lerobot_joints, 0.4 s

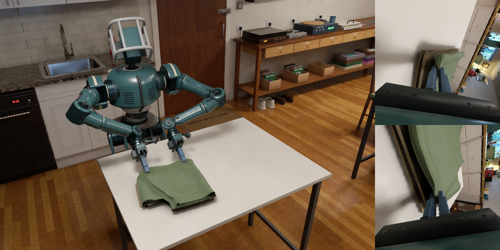R joints 99 23 -132 124 -160 79 37, 475 -102 861, 81 -1 -58, 58 -1 81, 8. L joints 81 31 -112 123 13 -84 18, 478 87 862, 82 -2 -57, 57 -1 82, 7. Torso joints 355. Base. Camera 1616 -401 1722, -80 36 -47, 43 90 -3
{"right_j1.pos": 99.2, "right_j2.pos": 23.4, "right_j3.pos": -131.9, "right_j4.pos": 124.0, "right_j5.pos": -159.8, "right_j6.pos": 78.9, "right_j7.pos": 36.7, "right_grip.pos": 7, "left_j1.pos": 81.1, "left_j2.pos": 31.2, "left_j3.pos": -112.5, "left_j4.pos": 122.7, "left_j5.pos": 12.6, "left_j6.pos": -84.2, "left_j7.pos": 17.8, "left_grip.pos": 6, "t1.pos": 354.6, "forward.pos": 0.0, "left.pos": 0.0, "turn_left.pos": 0.0}

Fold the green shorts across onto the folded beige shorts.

{"right_j1.pos": 99.2, "right_j2.pos": 23.6, "right_j3.pos": -132.3, "right_j4.pos": 124.1, "right_j5.pos": -160.6, "right_j6.pos": 78.1, "right_j7.pos": 36.4, "right_grip.pos": 5, "left_j1.pos": 80.6, "left_j2.pos": 31.0, "left_j3.pos": -112.5, "left_j4.pos": 123.3, "left_j5.pos": 12.3, "left_j6.pos": -85.7, "left_j7.pos": 18.4, "left_grip.pos": 5, "t1.pos": 354.6, "forward.pos": 0.0, "left.pos": 0.1, "turn_left.pos": 0.0}
